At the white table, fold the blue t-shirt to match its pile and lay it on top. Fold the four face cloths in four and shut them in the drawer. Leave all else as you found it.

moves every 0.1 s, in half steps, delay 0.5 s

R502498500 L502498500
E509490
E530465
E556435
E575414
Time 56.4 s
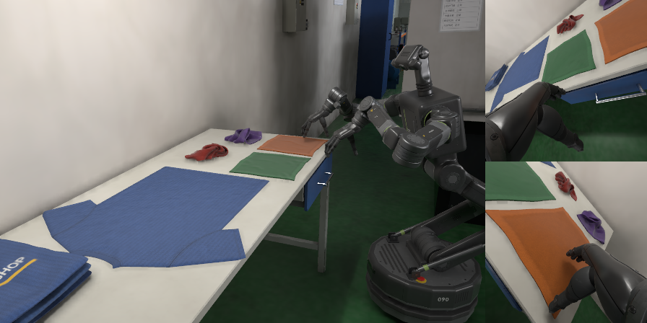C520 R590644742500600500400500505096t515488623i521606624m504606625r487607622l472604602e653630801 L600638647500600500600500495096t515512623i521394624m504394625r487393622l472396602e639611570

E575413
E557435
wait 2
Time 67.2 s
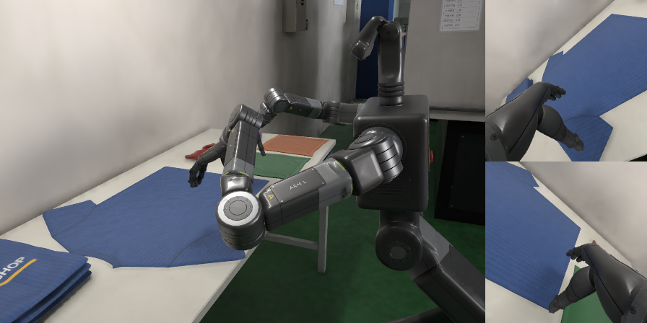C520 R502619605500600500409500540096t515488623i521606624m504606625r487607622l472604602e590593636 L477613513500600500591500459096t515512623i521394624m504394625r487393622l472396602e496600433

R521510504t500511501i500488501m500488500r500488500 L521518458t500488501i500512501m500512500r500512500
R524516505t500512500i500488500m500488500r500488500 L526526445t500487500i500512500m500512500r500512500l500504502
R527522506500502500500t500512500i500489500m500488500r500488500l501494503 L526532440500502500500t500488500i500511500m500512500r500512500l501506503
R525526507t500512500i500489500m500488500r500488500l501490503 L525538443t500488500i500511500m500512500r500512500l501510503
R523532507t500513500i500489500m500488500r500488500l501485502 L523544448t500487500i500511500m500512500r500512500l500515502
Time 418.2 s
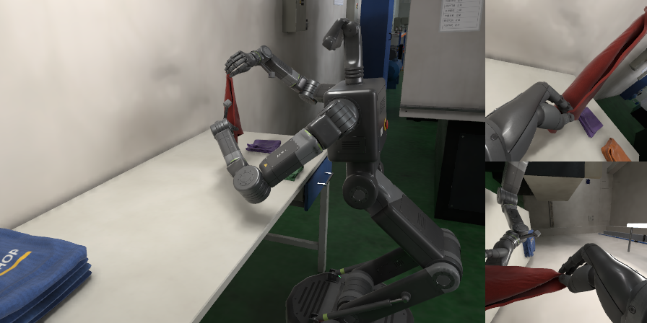C520 R487556669419548466511455411000t516539624i522552626m505551625r487547621l473549610e581586725 L488611658560534573577500437000t516462625i521447626m508449626r487453622l472451610e504625539

hold
hold
R504498498500504500500 L498494492499500503500
R504498498501510497500 L495492485498500505500
R506496499501518493500 L491486476498498510500
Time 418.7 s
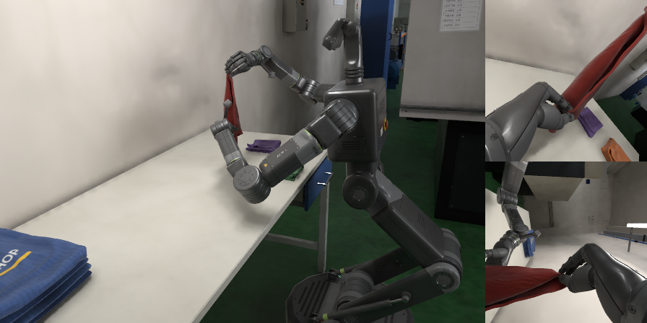C520 R487556669419548466511455411000t516539624i522552626m505551625r487547621l473549610e581586725 L488611658560534573577500437000t516462625i521447626m508449626r487453622l472451610e504625539

R506496499501524488500 L488484470497498512500
R507496501500528487500 L487482467495498513500
R505498502499528487500 L487482467493498514500
R505498502499528487500 L487482471493496514500
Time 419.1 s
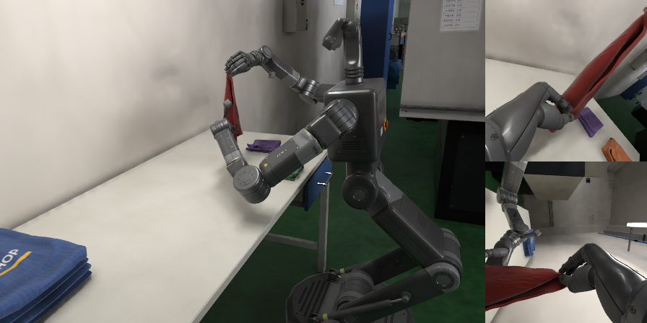C520 R487556670418548469508455411000t516539624i522552626m505551625r487547621l473549610e582586726 L487611657559536572577501437000t516462625i521447626m508449626r487453622l472451610e504624538

R505500502499528487500 L487482471493496514500
R505498502497526488500e520460506 L489480472493496514500
R505500502497526488500 L489480472494496516500e492474477
R505498502494526487500 L491480476492496517500
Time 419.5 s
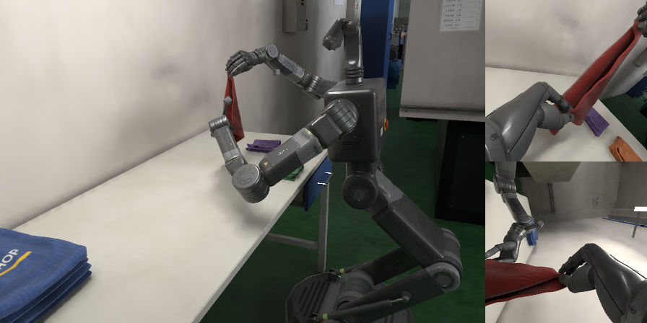C520 R488556670418555482490455411000t516539624i522552626m505551625r487547621l473549610e586581727 L485608651555542572578505438000t516462625i521447626m508449626r487453622l472451610e503622534

R505498502494526487500 L492480477492496517500
R506500504492528488500 L490478478492494517500m497513492
R506502504492526488500 L490476478492494517500
R506502504492526488500 L493474479491492518500
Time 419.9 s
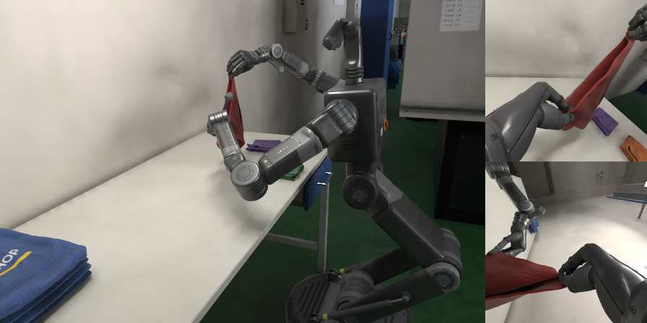C520 R489556672421562496469455416000t516539624i522552626m505551625r487547621l473549610e590574729 L482605646548551572579510440000t516462625i521447626m508449626r487453622l472451610e502618529

R506502504490526489500 L493474479489492518500t505455474
R504504505490526489500 L493474479489492518500
R505506506489524490500 L493472481490492520500
R504506505489524490500 L494472483490490520500
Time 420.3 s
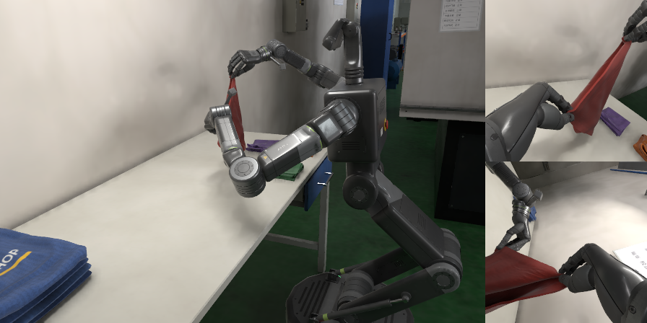C520 R490557673427568508450455426000t516539624i522552626m505551625r487547621l473549610e592568729 L479602641539560570580517442000t516462625i521447626m507449626r487453622l472451610e501613526

R505506506487526491500 L494472483488490521500
R504506505487526491500 L495474485487488519500
R505508506488524492500 L496474486489488518500m500514492
R504510505488524492500 L498476490489488518500
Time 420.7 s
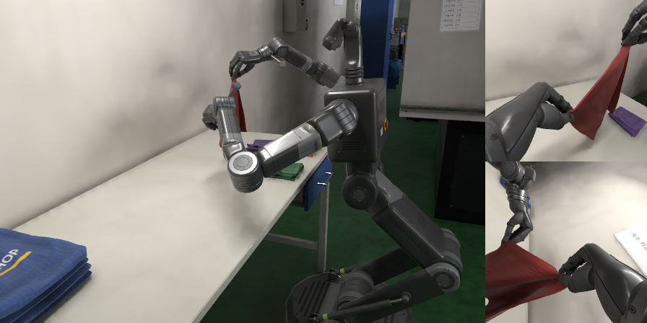C520 R491558675435575516434456439000t515539624i522552626m505551625r487547621l473549610e592565728 L477597637527569567580523445000t516462625i521447627m505449626r487453622l472451610e499608523

R506510504486524493500 L498476492486490517500
R506510504487526495500 L499478494486490517500i497528486
R504512505488526497500 L499478494485488516500m502511494
R504514505486526498500 L500480496485488516500
